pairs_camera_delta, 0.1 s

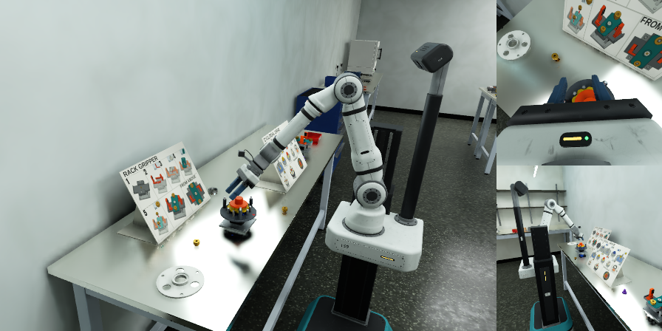R -69 110 1387, -70 72 6, -30 -37 88, 48. Base. Camera 763, 4 -93 -36

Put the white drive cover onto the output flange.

position x=-38 y=+22 z=-40 rotation rx=+0.1 ry=-5.3 rz=-2.6 grip=+13 | base forward=+0 left=+0 turn_left=+0.0
